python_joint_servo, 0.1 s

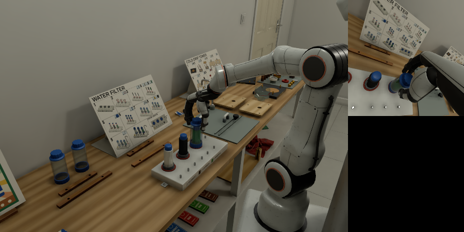R joints 40 -12 127 0 32 -20, 456 -280 932, 1 0 -100, 83 -55 1, 58, tips 17 26 176, 35 104 178, 9 107 179, -14 60 80, -31 59 73. Torso joints 386. Base. Camera 121 780 1517, 35 -83 -44, -92 -39 0
arm.servo_j([0.690, -0.215, 2.222, -0.004, 0.565, -0.348])
arm.gripper.move(0.058)
arm.move_thumb(0.017, 0.026, 0.176)
arm.move_index(0.035, 0.104, 0.178)
arm.move_middle(0.009, 0.107, 0.179)
arm.move_ring(-0.014, 0.060, 0.080)
arm.move_little(-0.031, 0.059, 0.073)
torso.move(0.386)
base.move(0.000, 0.000, 0.000)

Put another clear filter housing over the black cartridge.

arm.servo_j([0.689, -0.215, 2.222, -0.007, 0.565, -0.345])
arm.gripper.move(0.065)
arm.move_thumb(0.020, 0.023, 0.176)
arm.move_index(0.034, 0.109, 0.178)
arm.move_middle(0.009, 0.110, 0.178)
arm.move_ring(-0.014, 0.058, 0.088)
arm.move_little(-0.031, 0.057, 0.079)
